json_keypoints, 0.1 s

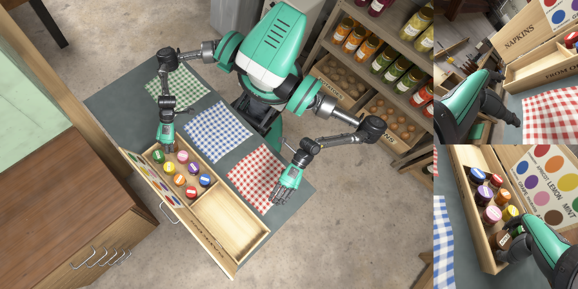R 605 -164 72, 1 1 -100, 86 51 1, 49, tips 15 14 124, 24 79 125, 6 79 126, -10 39 63, -21 39 57. L 522 328 155, 35 2 -94, -94 -7 -35, 96, tips 15 12 123, 21 -106 124, 4 -106 125, -13 -107 122, -28 -104 102. Base. Camera 902 237 1264, -33 -18 -93, -59 81 5
{"right": {"points": [603.9, -165.3, 191.6, 575.3, -181.8, 71.1, 634.7, -146.3, 72.0], "thumb": [15.2, 14.4, 124.3], "index": [24.2, 78.7, 125.3], "middle": [6.0, 78.6, 125.5], "ring": [-10.0, 39.1, 63.1], "little": [-21.3, 38.8, 57.5]}, "left": {"points": [480.8, 326.3, 267.5, 468.0, 324.1, 134.9, 576.5, 332.7, 175.0], "thumb": [15.1, 12.0, 123.1], "index": [21.1, -105.7, 124.2], "middle": [4.0, -106.2, 125.3], "ring": [-12.5, -106.9, 121.5], "little": [-28.1, -104.4, 102.2]}, "base": [0.0, 0.0, 0.000]}

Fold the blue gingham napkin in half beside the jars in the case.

{"right": {"points": [604.3, -165.3, 195.2, 575.7, -181.7, 74.7, 635.0, -146.3, 75.6], "thumb": [15.1, 14.3, 124.3], "index": [24.2, 78.4, 125.4], "middle": [6.0, 78.7, 125.5], "ring": [-10.0, 39.4, 64.4], "little": [-21.1, 39.2, 59.1]}, "left": {"points": [480.9, 326.3, 267.5, 468.0, 324.1, 134.8, 576.5, 332.7, 174.9]}}
